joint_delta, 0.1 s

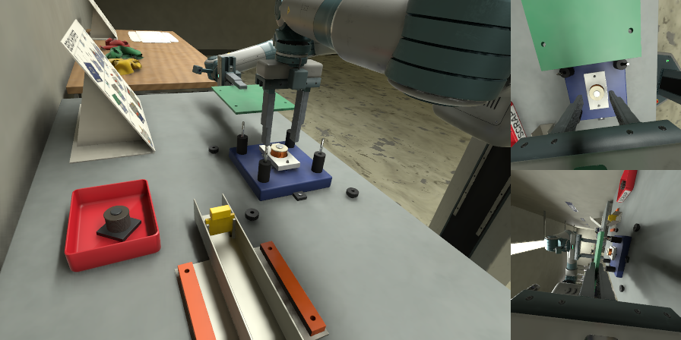R joints 70 52 -85 62 -7 93 -16, 613 -280 930, -23 97 0, 0 0 -100, 6. L joints 93 13 -89 100 92 -91 10, 555 -29 895, 1 0 -100, -97 -24 -1, 63. Torso joints 613. Base. Camera 736 568 1175, -18 -84 -51, -98 17 7

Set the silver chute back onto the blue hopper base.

R492505506582505428507495 L533555528499539465448502 B500500500
